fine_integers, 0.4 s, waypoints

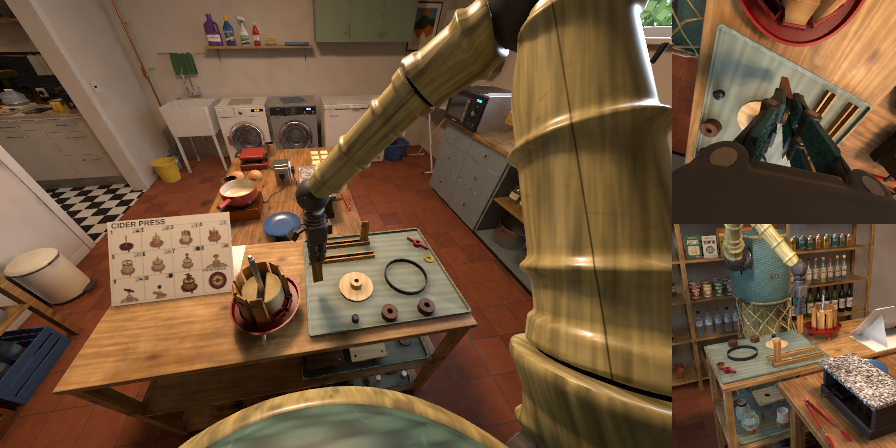R 629 -19 194, 1 0 -100, 98 18 1, 8. Base. Head -8 40. Camera 135 -12 739, 76 -11 -64, -14 -99 0
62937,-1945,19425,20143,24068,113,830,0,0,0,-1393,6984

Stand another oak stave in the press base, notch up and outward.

51478,8239,23129,15510,27311,39,39,-5,0,-3,-1365,6977
